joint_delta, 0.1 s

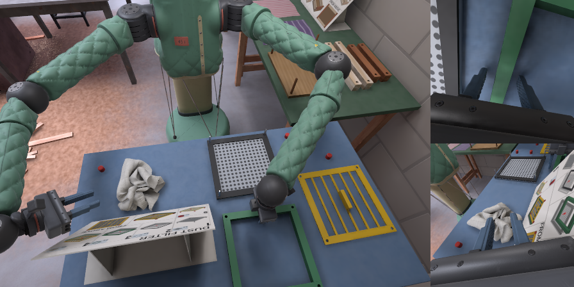R joints 86 46 -77 62 143 -108 -93, 877 -368 202, -45 74 -50, 85 52 0, 30. L joints 96 28 -104 75 98 -80 133, 947 141 20, 0 0 -100, 100 -3 0, 55. Torso joints 527. Base. Camera 1159 -60 833, -54 10 -83, 17 99 0

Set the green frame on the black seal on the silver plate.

L500502500503498502501460 B500500500
